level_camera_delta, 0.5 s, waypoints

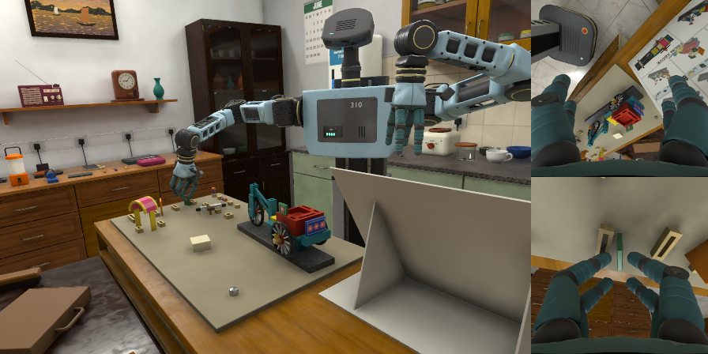R -336 350 1266, -21 97 15, -59 0 -81, 18, tips 18 -17 131, 19 17 131, -19 17 131, -19 -17 131. L 300 123 763, -8 100 1, -18 0 -98, 112, tips 19 66 131, 19 -66 131, -19 -66 131, -19 66 131. Base. Camera 404, -1 23 97, 100 6 0

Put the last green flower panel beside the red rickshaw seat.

R500500500500501500488t500507500i500493500m500494500r500506500 L501500500500501500500t500500500i500500500m500500500r500500500 B500500500
